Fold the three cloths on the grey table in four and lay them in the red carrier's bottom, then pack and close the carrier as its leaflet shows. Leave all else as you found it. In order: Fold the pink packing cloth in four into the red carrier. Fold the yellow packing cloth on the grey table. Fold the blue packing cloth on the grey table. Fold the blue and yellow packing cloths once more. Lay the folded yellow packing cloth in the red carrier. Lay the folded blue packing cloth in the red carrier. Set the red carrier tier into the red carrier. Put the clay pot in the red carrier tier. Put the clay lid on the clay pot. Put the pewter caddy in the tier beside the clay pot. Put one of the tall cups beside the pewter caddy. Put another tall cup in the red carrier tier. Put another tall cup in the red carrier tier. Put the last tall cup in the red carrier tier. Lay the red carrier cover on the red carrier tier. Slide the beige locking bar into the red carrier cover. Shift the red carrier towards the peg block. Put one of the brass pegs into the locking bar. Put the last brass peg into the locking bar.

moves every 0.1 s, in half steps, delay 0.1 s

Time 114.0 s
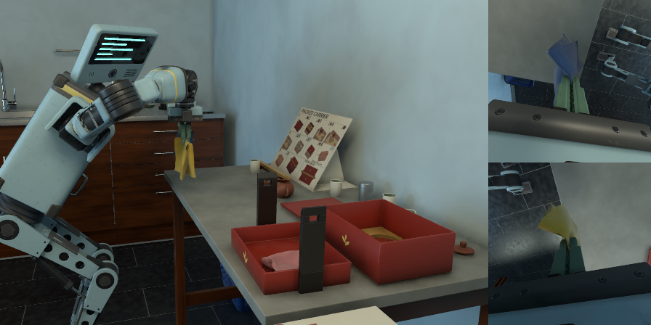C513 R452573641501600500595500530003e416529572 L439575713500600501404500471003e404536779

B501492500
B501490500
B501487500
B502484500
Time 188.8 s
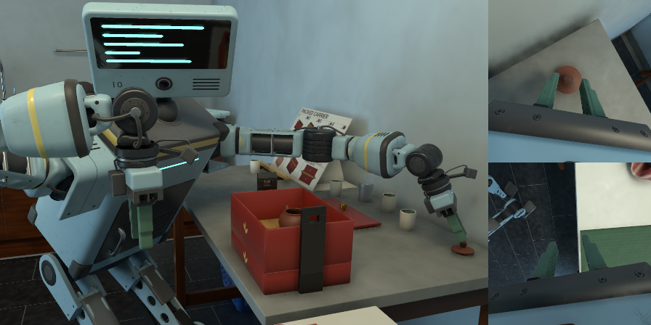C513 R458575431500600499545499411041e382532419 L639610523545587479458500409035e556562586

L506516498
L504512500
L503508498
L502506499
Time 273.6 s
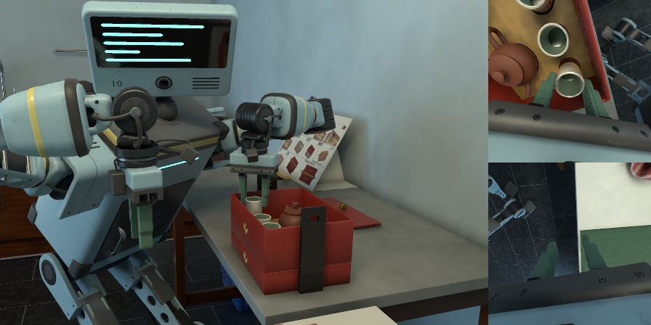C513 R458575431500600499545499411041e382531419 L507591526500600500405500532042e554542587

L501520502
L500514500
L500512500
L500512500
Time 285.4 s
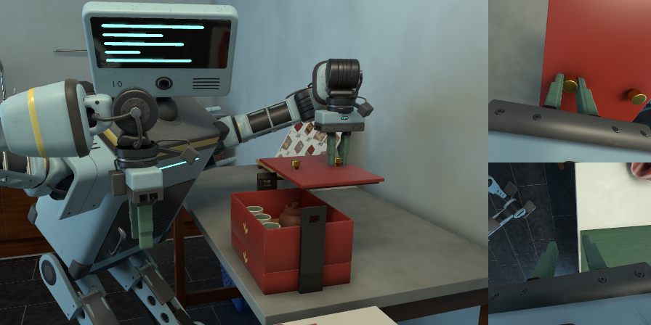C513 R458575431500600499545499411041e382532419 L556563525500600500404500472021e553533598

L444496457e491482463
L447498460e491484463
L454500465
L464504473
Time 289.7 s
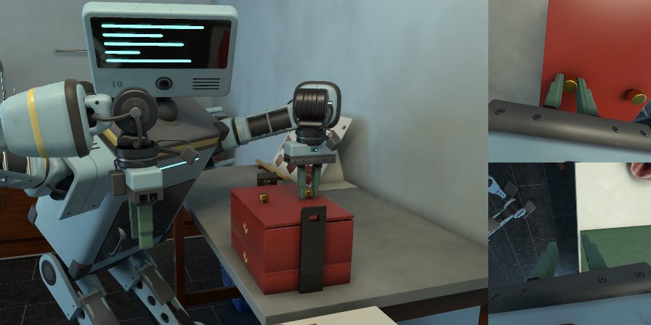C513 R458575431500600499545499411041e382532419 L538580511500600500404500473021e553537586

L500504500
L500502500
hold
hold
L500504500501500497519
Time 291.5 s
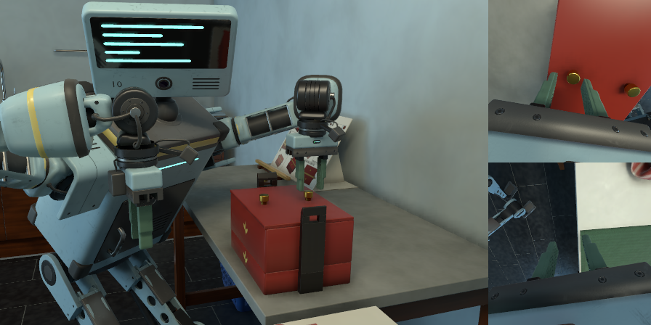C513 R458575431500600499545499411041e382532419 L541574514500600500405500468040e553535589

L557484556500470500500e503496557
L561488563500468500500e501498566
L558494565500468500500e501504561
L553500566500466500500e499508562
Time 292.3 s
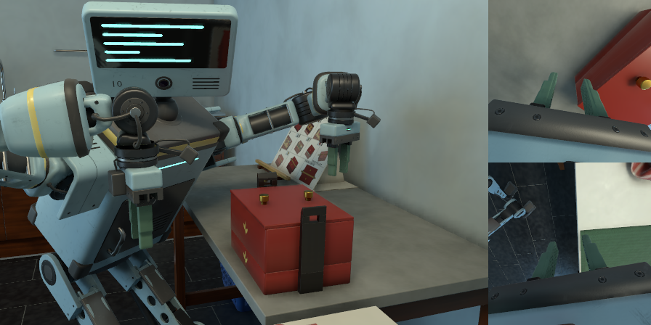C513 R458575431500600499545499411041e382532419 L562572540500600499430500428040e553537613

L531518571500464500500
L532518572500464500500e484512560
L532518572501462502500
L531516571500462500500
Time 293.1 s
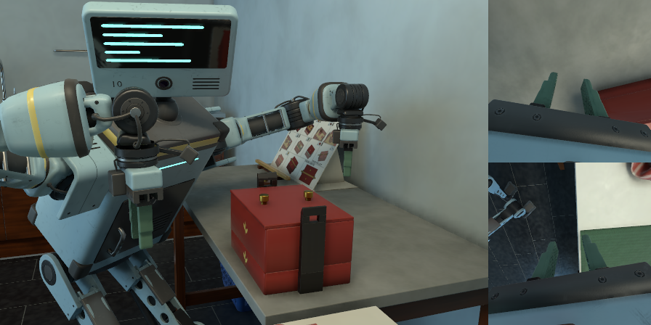C513 R458575431500600499545499411041e382532419 L575581573500600500482500402040e544547641

L506516572500462500500
L498516572500462500500
L492514574500464500500
L489514573500464500500
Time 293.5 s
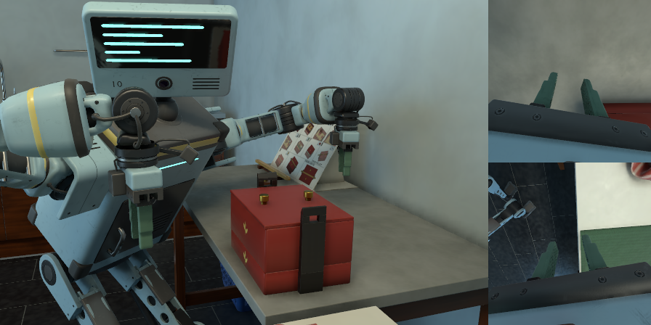C513 R458575431500600499545499411041e382532419 L576584587500600500507500400040e539551649

L489516573501464502500
L489516573501464502500
L488516574500462500500
L488516574500462500500
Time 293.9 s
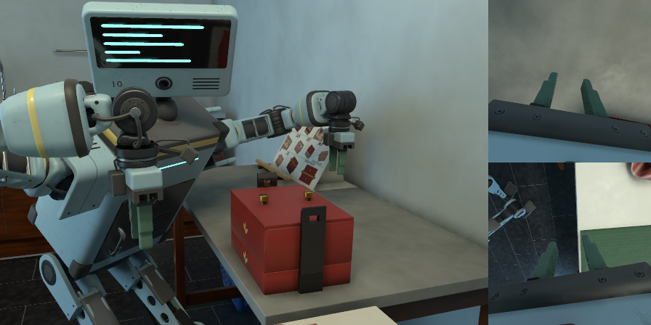C513 R458575431500600499545499411041e382532419 L573588605500600500537500407040e527558663

L489514573500464500500
L489514573500464500500
L488516574503462501500
L487516572503464501500
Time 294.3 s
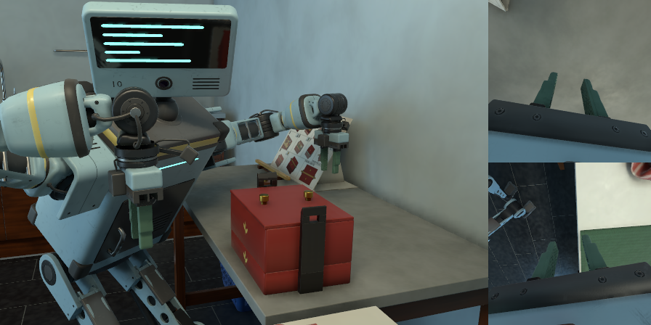C513 R458575431500600499545499411041e382532419 L571590619500600499559499419040e519561669

L487514572500464500500
L483514575500462500500e444508528
L476514574500462500500e440496529
Re501498502 L473512574500464500500e433484526
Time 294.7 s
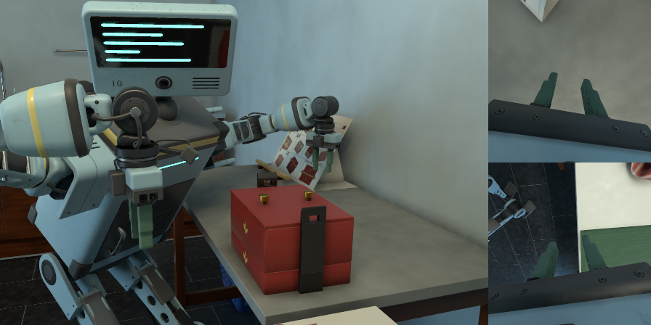C513 R458574431500600499545499411041e382532419 L568594635500600500579500439040e508564675

L469510574500464500500e428478524
L466510574500464500497e432476519
L464510575500464500500e431466515
L464510575502462499500e431458511
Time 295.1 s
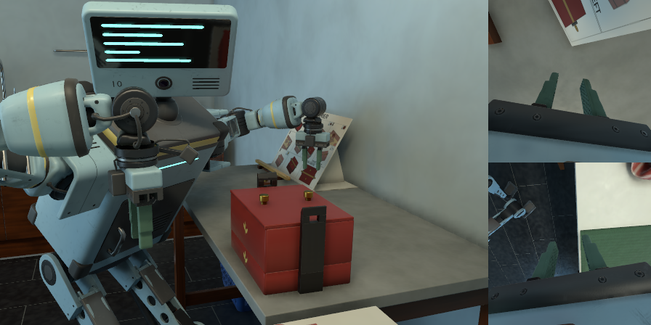C513 R458574431500600499545499411041e382531419 L560596653500600499594500466037e489558681

L464508575502462499500
L464508575500464500500
L464512575500464500500
L464512575501464502500
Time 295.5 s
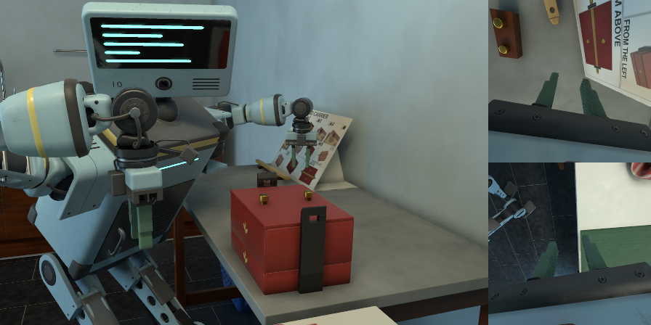C513 R458575431500600499545499411041e382532419 L553598668500600500599500490037e479554682

L464510575500462500500e458506501
L465510572500464500500
L471510559500472500500
L480506543501480502500
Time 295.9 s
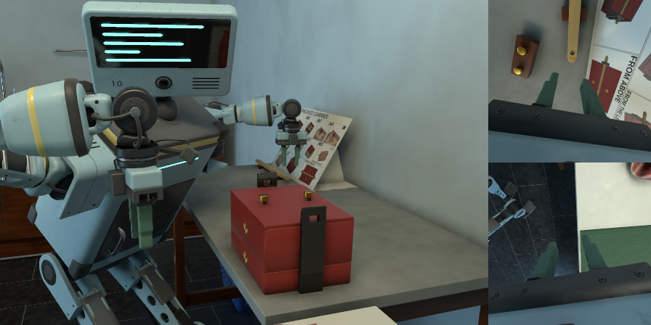C513 R458574431500600499545499411041e382531419 L546600683500600500599500517037e469555682

L491504523501488502500
hold
L500500500
hold
L500500500
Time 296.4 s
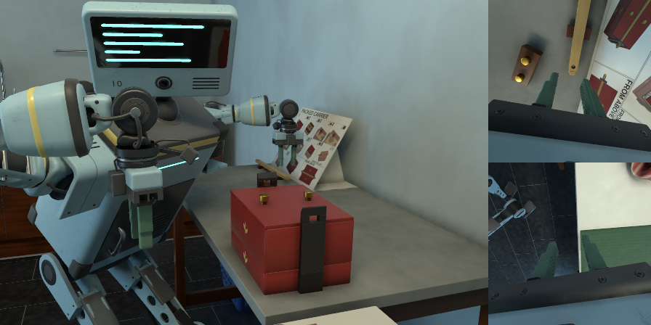C513 R458575431500600499545499411041e382531419 L544601688500600500597500524037e467554682

L501506502500498500500
L504516502500494500497
L505524504499492498500
L505532504500490500500
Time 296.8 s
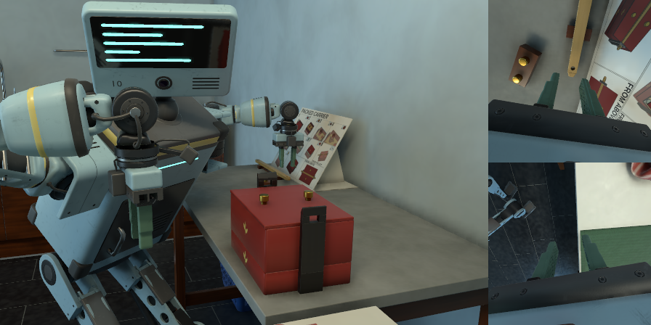C513 R458575431500600499545499411041e382531419 L544603688500600500596500526034e467555682

L503534505500490500500
L502536503500494500500e503514501
L501536502e503516501
L502534499e503514501
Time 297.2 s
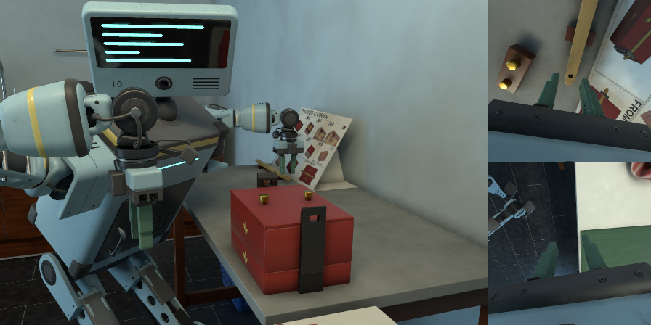C513 R458575431500600499545499411041e382531419 L545611689500600500595500532034e468557682

L500526500
L500520500
L500510500
hold
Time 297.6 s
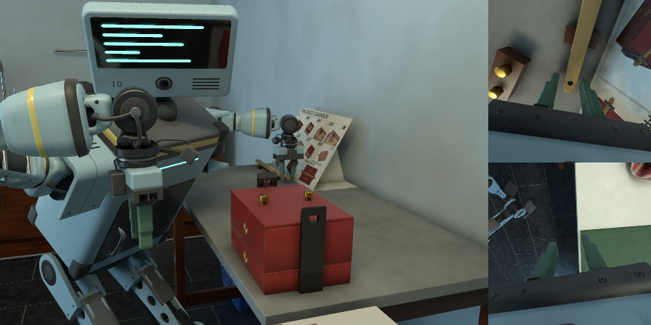C513 R458574431500600499545499411041e382531419 L545616689500600500595500532034e468559682

hold
L500500500500498500466
hold
hold
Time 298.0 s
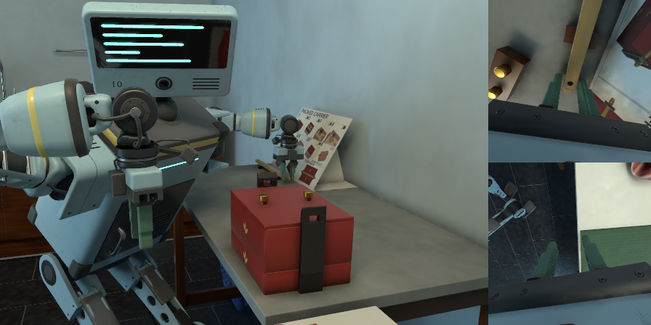C513 R458575431500600499545499411041e382531419 L545616689500600500595500532019e468559682

hold
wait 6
L500496500
L500490500
L500484500
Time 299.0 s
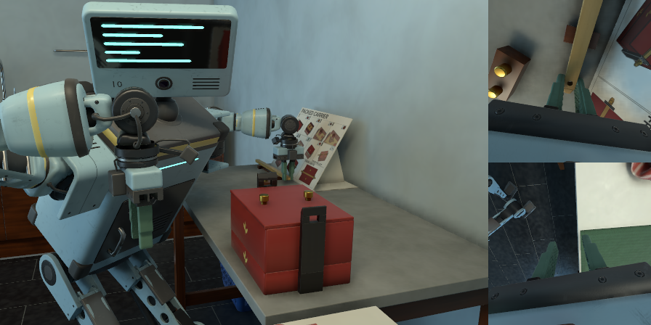C513 R458575431500600499545499411041e382531419 L545616689500600500595500532017e468559682

L497482499
L497478499
L494478499
L489478498
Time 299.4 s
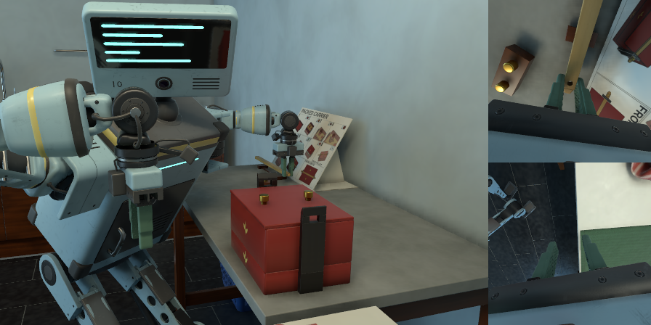C513 R458575431500600499545499411041e382531419 L545612689500600500595500533017e468557682

L482476495
L480474494
L480476494
L483482496
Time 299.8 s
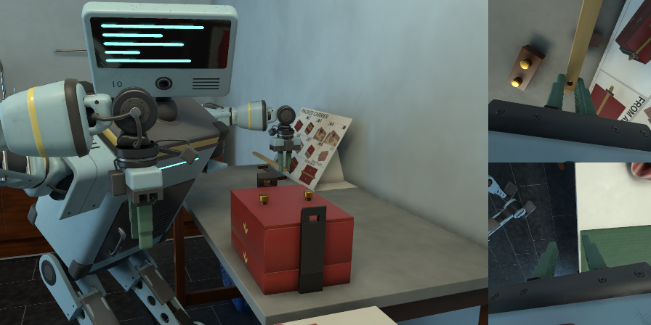C513 R458575431500600499545499411041e382531419 L541606688500600500595500533017e464556681

L489486498e490504499
L494492499
hold
hold
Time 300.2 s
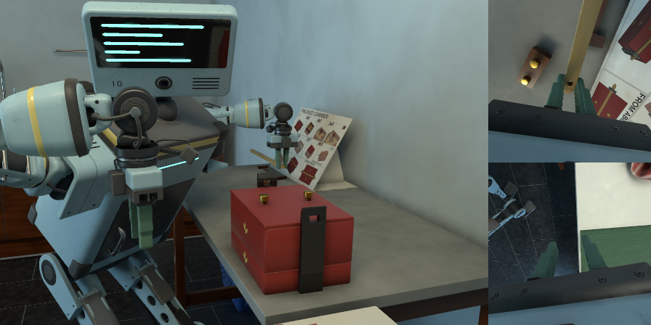C513 R458575431500600499545499411041e382531419 L539604687500600500595500533017e462556681

hold
R500490500e496484505 L500492500e496458498
R500474500e494454513 L500478500502500499500e497414495
R500460500499500498500e493432519 L500460500e497392492
R498450501e492426521 L500450500e501390490
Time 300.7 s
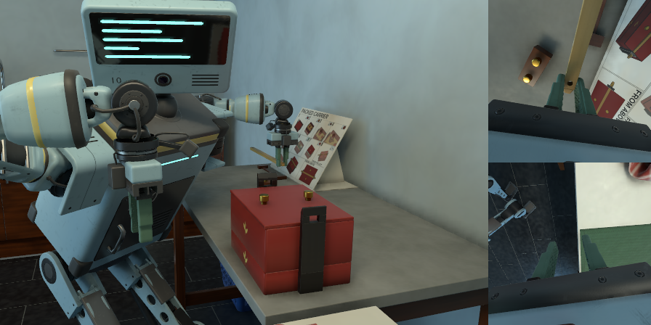C513 R458571431500600499545499411041e382527420 L539601687500600500595500532017e462547681

R498450501e495432518 L500450500e504406491
R500454500e497438514 L502454499499500498500e503420493
R502456499e499438513 L502456499e504424495
R502454499e497436514 L500454500e506422494
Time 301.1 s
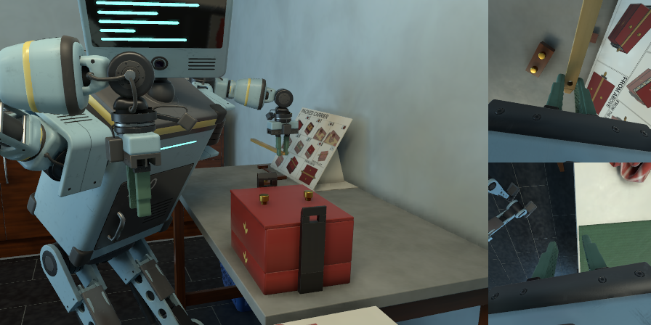C513 R458560431501600499545499411041e380512424 L539590687501600499595499532017e462526679

R500456500e497438514 L498456501e507422493
R500458500e499440513 L498458501e509420492
R500468500e500442512 L500464500501500502500e513424494
R500484500501500502500e501452509 L500478500e516434492
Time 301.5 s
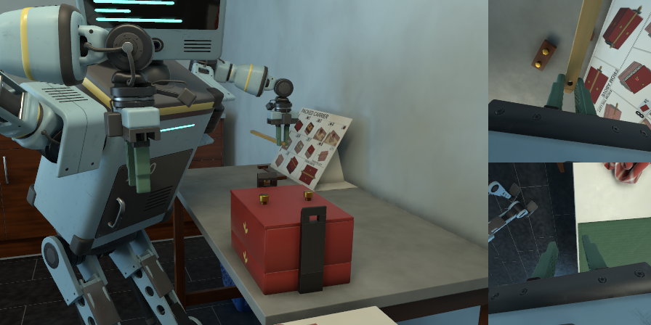C513 R458550431501600499545499411041e380498427 L539581687501600499595499533017e463509677

R502498499e503476505 Le514460491
L500500500
hold
hold
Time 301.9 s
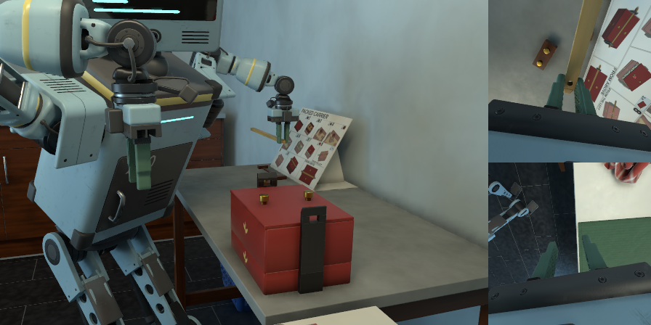C513 R458550431500600499545500411041e381492429 L539579687500600500595500532017e466500676

hold
R500500500 B500499501
B499495502
B499490504
L497498499503500501500 B499484507
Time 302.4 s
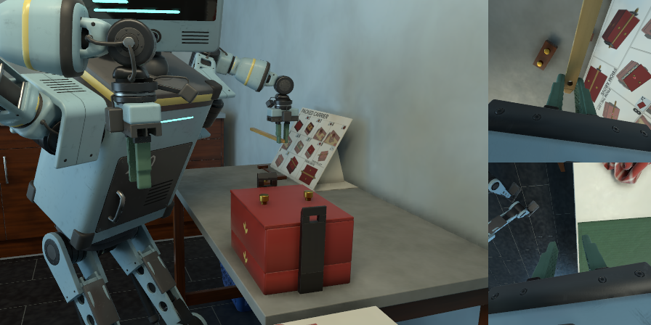C513 R458549430500600499546499411041e380492427 L538579687500600499594500533017e464500675

B499479510
B499475512
B499471513
L499498498 B499468514
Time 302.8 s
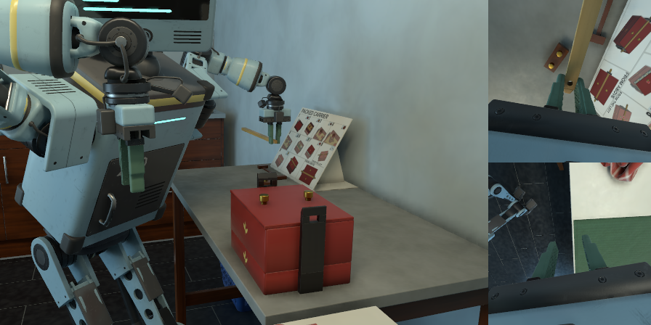C513 R457550425500600499548499412041e379492420 L529579683500600500594500535017e457500670

B499465516
B499464517
B499464517
B499464516
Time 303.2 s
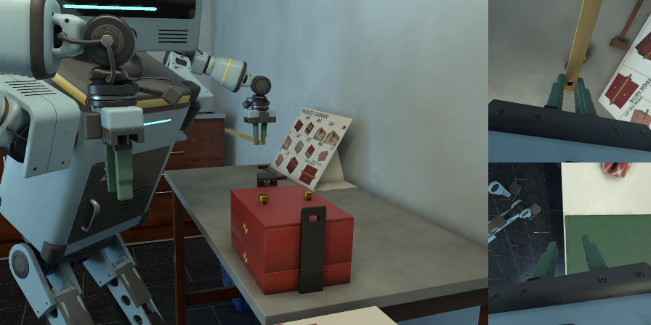C513 R454550413500600499553499415041e376492403 L513579675500600500592500540017e439500657

L501500502 B499465515
B499468515
B499471514
B499474512
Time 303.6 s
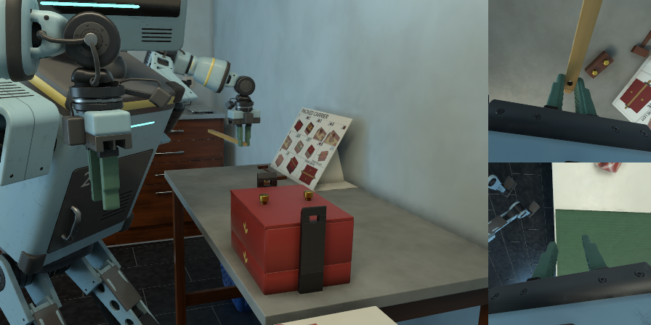C513 R452550404500600499556499417041e375492392 L500579668500600500590500544017e429500648

B499478510
B499484507
B499489505
hold
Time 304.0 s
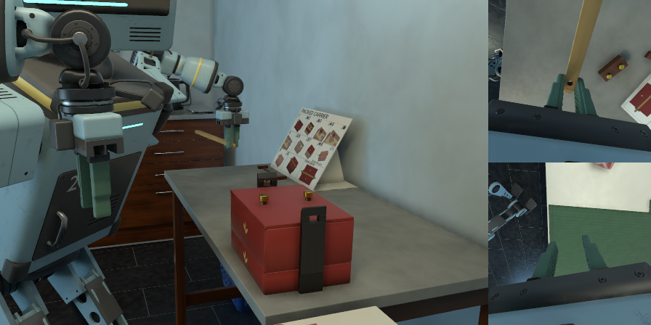C513 R451550397500600500559499419041e374492382 L490579662500600501588500547017e420500640

hold
hold
hold
hold
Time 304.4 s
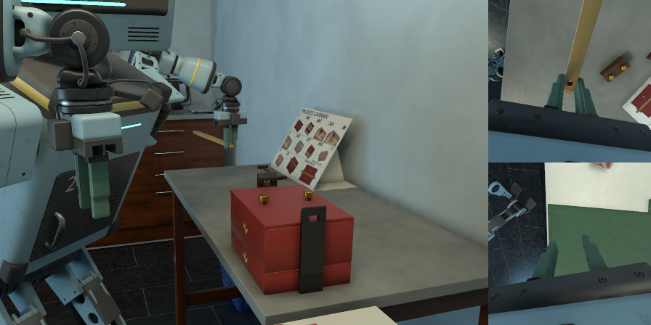C513 R451550397500600499559499419041e374492382 L490579662500600500588500547017e420500640

hold
L499500498500506500500
L498500497500514500500
L497500492500524500500
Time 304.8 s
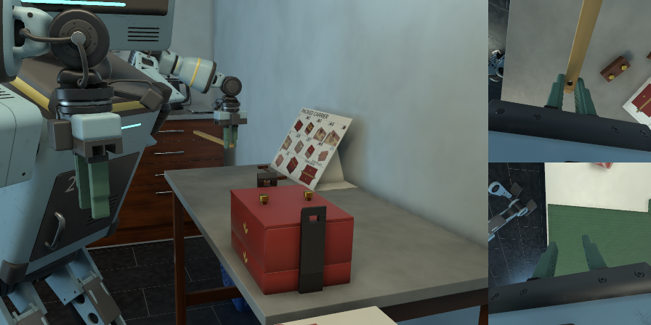C513 R451550397500600499559499419041e374492382 L490579662500600500589500546017e419500640

L495500489500530500500
L495500489500532500500
L495500489501532502500
L496500490501532502500
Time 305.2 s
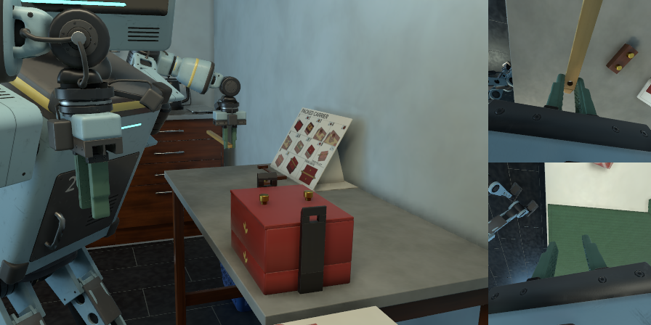C513 R451550397500600499559499419041e374492382 L489579660500600500596500526017e418501640

L495500489500532500500
L495500489500532500500
L494500490500532500500
L495500489500534500500
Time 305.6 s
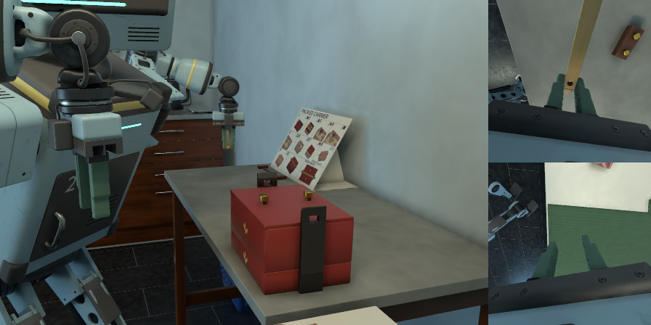C513 R451550397500600499559499419041e374492382 L488579658500600500600500502017e416502640

L496500490500532500500
L496500490500532500500
L496500490500532500500e489512502
L498500489500532500500
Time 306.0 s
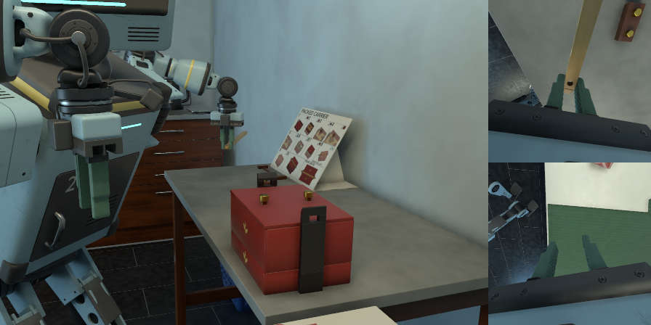C513 R451550397500600499559499419041e374492382 L487579656500600500597500477017e414503640

L498500489500532500500
L497500488502532499500
L497500488502532499500
L500500488500532500500
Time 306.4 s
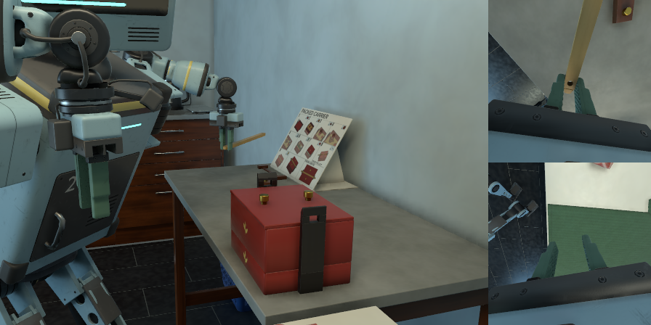C513 R451550397500600499559499419041e374492382 L486579653500600500589500454017e412505640

L500500488500532500500
L500500488500532500500
L498500489500532500500
L499500491500532500500
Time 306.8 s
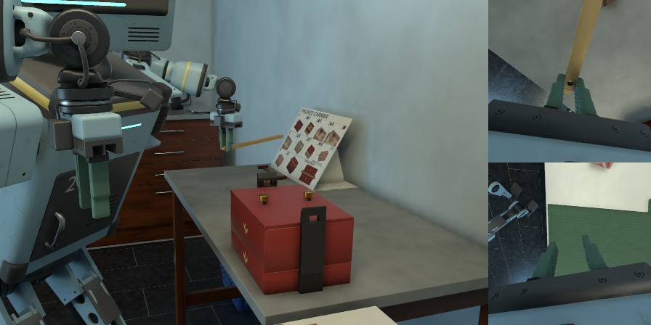C513 R451550397500600499559499419041e374492382 L486579650500600500575500434017e411506640

L501500490500532500500
L501500487500534500500e496514505
L501502487500534500500
L501502490500532500500
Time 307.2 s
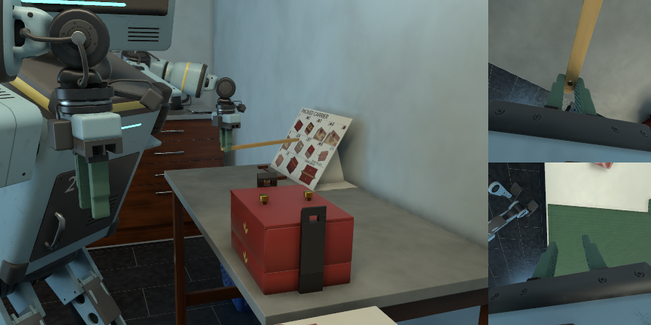C513 R451549397500600499559499419041e374492382 L486579648500600500556500417017e411508641

L500500488502532499500
L501500487502532499500
L502500489500532500500
L502500489500532500500
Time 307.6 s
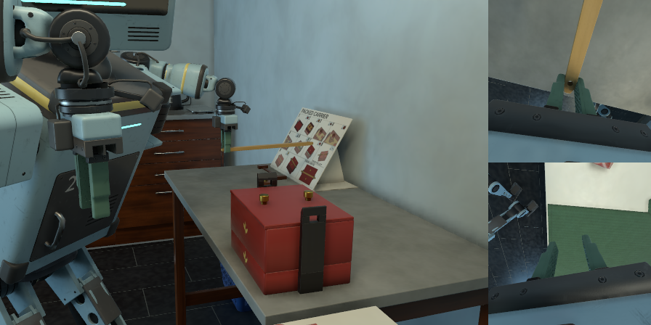C513 R451550397500600499559499419041e374492382 L486580645500600500531500405017e410510641

L502500489500532500500
L501500490499532498500
L501500490499532498500
L501500490500532500500e498512504
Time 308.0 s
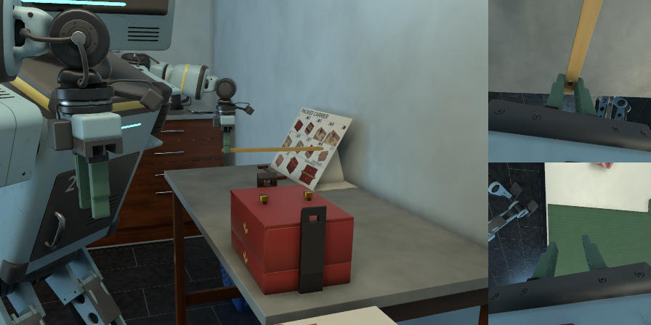C513 R451550397500600499559499419041e374492382 L487580643500600500510500400017e410510642

L502500489500532500500
L502502489500532500500
L502502489500532500500
L502500489500532500500
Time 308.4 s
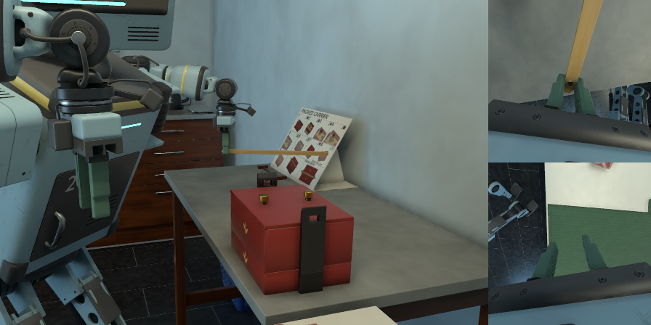C513 R451550397500600499559499419041e374492382 L487580641500600500485500401017e410512642

L502500489499532498500
L501500490499532498500
L501500490500532500500
L502500489500532500500e502512503
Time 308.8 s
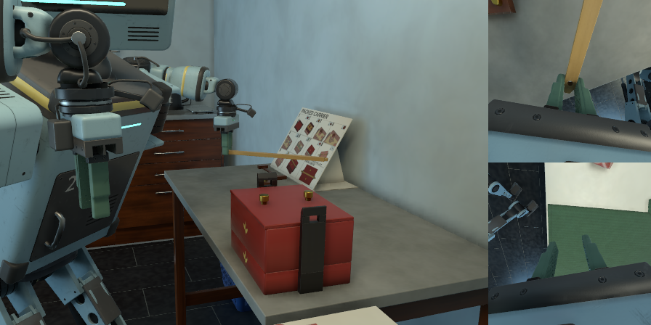C513 R451550397500600499559499419041e374492382 L487580639500600500462500408017e411513643

L502502489500532500500
L504502491499532498500
L504500491499532498500
L502500489500532500500
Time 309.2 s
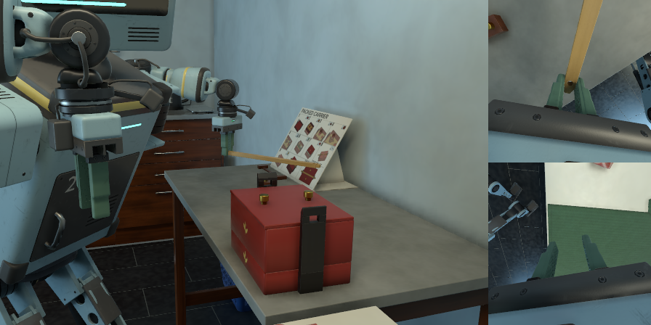C513 R451550397500600499559499419041e374492382 L488580636500600500440500420017e411515643

L502502489500534500500
L502502492500532500500
L502502492500532500500
L504500491500532500500e503514505
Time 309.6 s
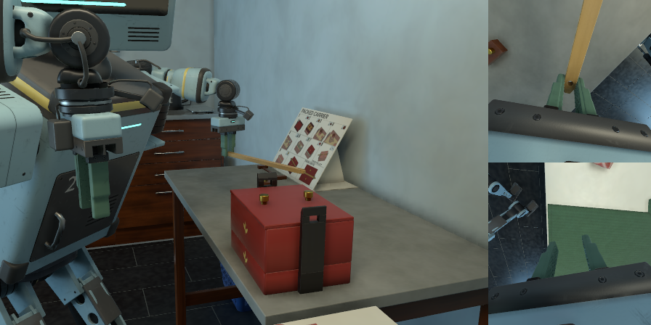C513 R451550397500600499559499419041e374492382 L488581634500600500422500437017e412516644

L502500489499532498500e502514503
L502502489499532498500e504510502
L501502490500532500500
L502500492500526500500
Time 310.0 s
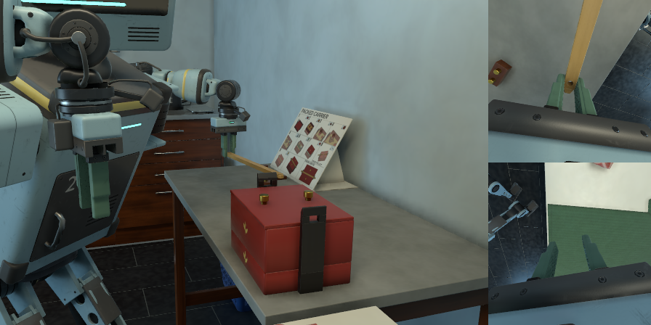C513 R451550397500600499559499419041e374492382 L489581632500600500409500458017e413518645

L501500494500518500500
L501500497
hold
hold
